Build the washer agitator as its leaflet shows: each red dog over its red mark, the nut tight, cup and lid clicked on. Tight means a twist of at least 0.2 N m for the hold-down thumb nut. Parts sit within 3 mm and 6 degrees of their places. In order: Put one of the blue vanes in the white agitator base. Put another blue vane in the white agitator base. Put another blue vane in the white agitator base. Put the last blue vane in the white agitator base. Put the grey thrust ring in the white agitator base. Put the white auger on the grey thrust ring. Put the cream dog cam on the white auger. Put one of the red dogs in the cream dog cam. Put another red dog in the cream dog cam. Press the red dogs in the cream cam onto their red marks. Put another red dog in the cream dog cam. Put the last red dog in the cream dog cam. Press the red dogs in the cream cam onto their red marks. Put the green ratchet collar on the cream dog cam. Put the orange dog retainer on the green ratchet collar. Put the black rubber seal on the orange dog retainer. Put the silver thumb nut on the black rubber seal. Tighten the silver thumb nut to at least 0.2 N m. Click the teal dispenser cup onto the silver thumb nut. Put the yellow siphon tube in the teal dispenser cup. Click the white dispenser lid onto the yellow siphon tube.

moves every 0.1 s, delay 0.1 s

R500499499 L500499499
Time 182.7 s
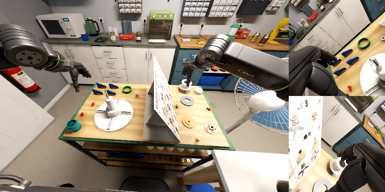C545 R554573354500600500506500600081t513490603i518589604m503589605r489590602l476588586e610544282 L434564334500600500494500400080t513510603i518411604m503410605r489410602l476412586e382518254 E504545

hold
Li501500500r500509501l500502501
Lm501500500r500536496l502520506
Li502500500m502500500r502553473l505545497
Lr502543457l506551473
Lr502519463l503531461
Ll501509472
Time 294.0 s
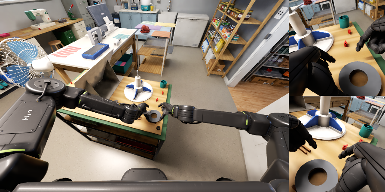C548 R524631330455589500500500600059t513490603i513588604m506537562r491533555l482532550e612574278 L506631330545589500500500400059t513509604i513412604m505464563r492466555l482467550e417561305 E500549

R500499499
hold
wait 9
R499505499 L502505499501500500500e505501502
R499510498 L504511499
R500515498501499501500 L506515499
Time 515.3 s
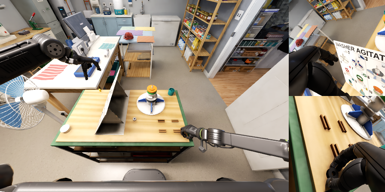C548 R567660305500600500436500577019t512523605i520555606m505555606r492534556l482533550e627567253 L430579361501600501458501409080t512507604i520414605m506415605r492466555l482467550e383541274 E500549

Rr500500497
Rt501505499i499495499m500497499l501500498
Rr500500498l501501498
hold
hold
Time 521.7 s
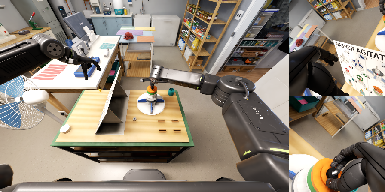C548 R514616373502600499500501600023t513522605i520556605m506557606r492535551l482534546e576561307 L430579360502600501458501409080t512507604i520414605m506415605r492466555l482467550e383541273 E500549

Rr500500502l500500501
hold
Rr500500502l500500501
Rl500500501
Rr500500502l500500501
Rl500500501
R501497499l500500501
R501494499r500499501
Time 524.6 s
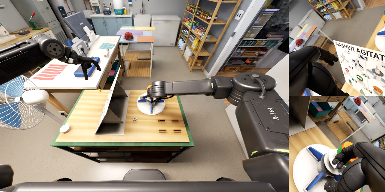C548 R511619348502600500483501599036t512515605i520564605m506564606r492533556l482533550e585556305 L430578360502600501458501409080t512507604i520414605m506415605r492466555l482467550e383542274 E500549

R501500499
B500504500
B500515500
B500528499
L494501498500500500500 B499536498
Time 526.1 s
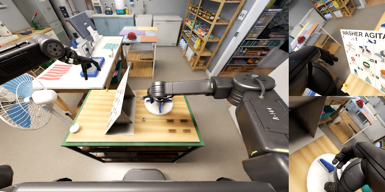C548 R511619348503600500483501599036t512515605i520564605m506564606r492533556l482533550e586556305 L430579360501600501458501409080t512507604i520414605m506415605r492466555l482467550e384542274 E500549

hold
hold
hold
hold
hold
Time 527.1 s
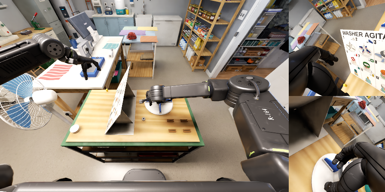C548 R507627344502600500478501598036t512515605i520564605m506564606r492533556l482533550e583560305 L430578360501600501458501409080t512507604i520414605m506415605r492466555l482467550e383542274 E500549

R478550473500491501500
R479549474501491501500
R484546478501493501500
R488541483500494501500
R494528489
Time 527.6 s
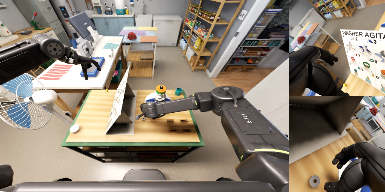C548 R499648335501600500467501594036t512515605i520564605m506564606r492533556l482533550e576573305 L430578360501600501458501409080t512507604i520414605m506415605r492466555l482467550e383542274 E500549

R497515494500498501500
hold
hold
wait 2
R502502500
R504505500
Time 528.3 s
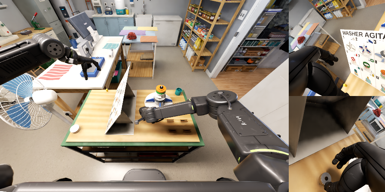C548 R498651334501600500466500594036t512515605i520564605m506564606r492533556l482533550e575576304 L430578360501600501458501409080t512507604i520414605m506415605r492466555l482467550e383542274 E500549

R504512500
R504517499500500501500
R503521499
R502521499
R501515499
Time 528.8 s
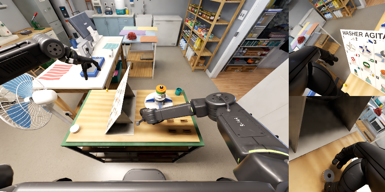C548 R499657335500600500466500594036t512515605i520564605m506564606r492533556l482533550e575579303 L430578360501600501458501409080t512507604i520414605m506415605r492466555l482467550e383542274 E500549

hold
hold
hold
R501500499
hold
Rt500506500i500495500m500494500
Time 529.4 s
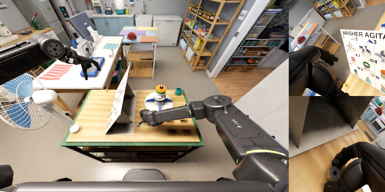C548 R499660335500600500466500594036t512515605i520564605m506564606r492533556l482533550e575581303 L430578360501600501458501409080t512507604i520414605m506415605r492466555l482467550e383542274 E500549

hold
Rt500506500i500495500m500494500
Rt500505500i500495500m500494500
Rt500505500i500495500m500494500
Rt500499500i500495500m500499500
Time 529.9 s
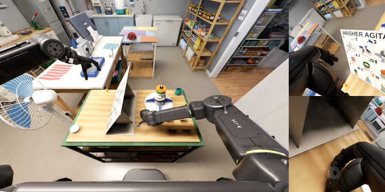C548 R499660335500600500466500594022t512522605i520556605m506556606r492533556l482533550e575581303 L430578360501600501458501409080t512507604i520414605m506415605r492466555l482467550e383542274 E500549

Ri500495500
Rt501514497i499495499m499492497r500500499l501500499
Rt503527491i498492497m499487495r500500497l501500498
Ri498492497
Rt502525491i498490497m500487495r500500497l501500498
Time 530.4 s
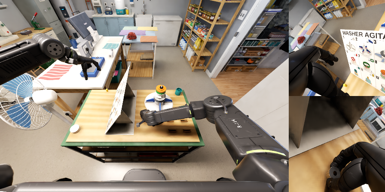C548 R499660335500600500466500594018t513524605i520554605m505555606r492533553l483533548e575581303 L430578360501600501458501409080t512507604i520414605m506415605r492466555l482467550e383542274 E500549

Ri498489496m500486494l500500498
R502497500t502525491i498488496r500500498l500500498
R505487502t502526490m499485494r500500498l500500498
R510475506500501500500t502524491i499490497m499486494r500500498
R518461512500502500500
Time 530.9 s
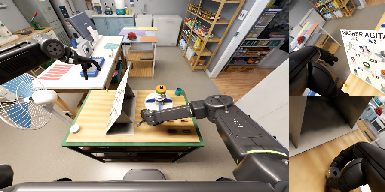C548 R500657335500600500466500594018t513524605i520554605m506555606r492533550l482533545e576579303 L430578360501600501458501409080t512507604i520414605m506415605r492466555l482467550e383542274 E500549

R525453517500503500500r500501498l500501498
R531447521500503500500t502526490i498489496
R533445522500504500500t503529488i498488496m498484493
R534444523500504500500t503531486i497486495m498482492r499501499l500501499
R534444523500504499500t503533485m499482491
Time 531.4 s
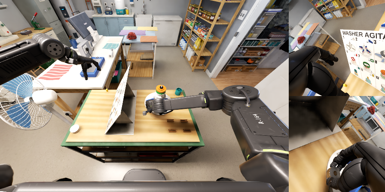C548 R512636344500600500471500596017t513524604i520554605m504554606r492534548l482534543e587564302 L430578360501600501458501409080t512507604i520414605m506415605r492466555l482467550e383542274 E500549

R535444524500504499500t503532485i497485494
R534444523500504499500r500501499l500501500
R534443524500504500500
R534444524500504500500e518466488
R535444524500504500500
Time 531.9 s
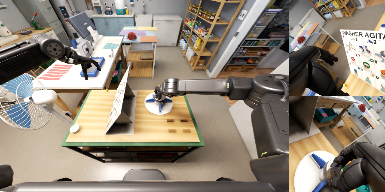C548 R525614354500600500476500597018t512524605i519553605m506555606r492535547l482535543e597550298 L430578360501600501458501409080t512507604i520414605m506415605r492466555l482467550e383542274 E500549

R533447522500504500500
R524461515t503525490i499490497m498485494r500501499
Rt503524491m498486494
Rm499486494
Rt502524491
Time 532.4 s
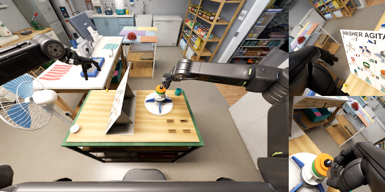C548 R534601360500600500479500598018t512524605i520554605m504555606r492536547l482535543e601544295 L430579360501600501458501409080t512507604i520414605m506415605r492466555l482467550e383542274 E500549

hold
hold
Rt502525490i498489496m500485493 B499497504
R501499499t502526490i498488496 B495488515
Rm500484493 B490475531
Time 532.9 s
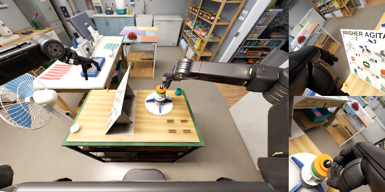C549 R534601360501600500479500598018t512524604i520554605m505555606r492536547l482535543e602543294 L430579360501600500458501409080t512507604i520414605m506415605r492466555l482467550e384542273 E500549

Rt503527489 B486463546
Rm500484492 B483453557
Rt503528488i498487495m499483492 B481447564
Rt503529488m499483492 B480445567
R499500501 B481446566
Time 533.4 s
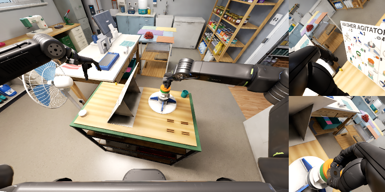C548 R534600360500600500479500598017t512524604i520553605m504554606r492536547l482535543e600544294 L430578360501600501458501409080t512507604i520414605m506415605r492466555l482467550e381542279 E500549

Rt504530487i498487495m501483492 B482450561
Ri498486495 B485458551
Rt504531486m500482491 B489470538
Rt504532486 B493482523
Rt504532485
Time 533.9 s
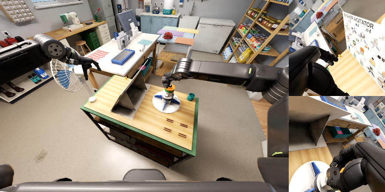C548 R533601361500600500479500598017t512524605i521553605m506555606r492536547l482535543e599544296 L429578361501600501458501409080t512507604i520414605m506415605r492466555l482467550e381542275 E500549

hold
hold
hold
hold
hold
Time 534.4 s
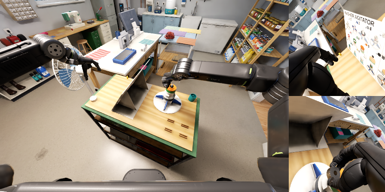C548 R534601360501600500479500598017t511524604i521553605m506555606r492536547l482535543e601543294 L430579360501600501458501409080t512507604i520414605m506415605r492466555l482467550e383542273 E500549

Rt506532486m498481491
hold
hold
hold
Rt507532485i496486495
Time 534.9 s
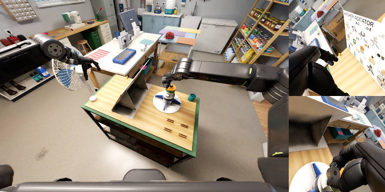C548 R534601360500600500479500598017t511524605i521553605m507555606r492536547l482535543e601543294 L430579360501600501458501409080t512507604i520414605m506415605r492466555l482467550e383542273 E500549

hold
hold
R512503512500497500500
R524507526500494500500
R533510537500491500500t500525490i499489496m498486493
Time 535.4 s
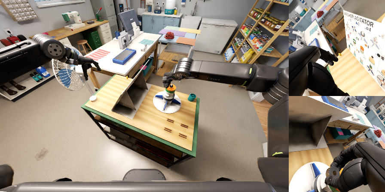C548 R538602365501600500476500597018t517524605i520554605m506554606r492536547l482535543e601544295 L430579360501600501458501409080t512507604i520414605m506415605r492466555l482467550e383542274 E500549

R536511540501490500500t499527489i499488496m498485493
R532514535501492501500t499530487i498486495m498484492
R525516526501494500500t500532485i497485494m499483491
R516513515501496500500
R508507507
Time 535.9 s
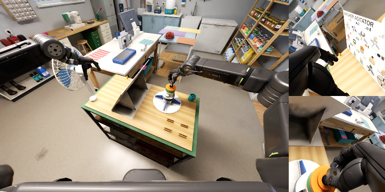C548 R548608377500600500466500594017t516524605i519554605m505554605r492536547l482535543e600549295 L430579360501600501458501409080t512507604i520414605m506415605r492466555l482467550e383542273 E500549

Rt499532486m499483492
Rt498529488i499487496m499485493
Rt497523491i499490497m500487495
hold
Rm501486494
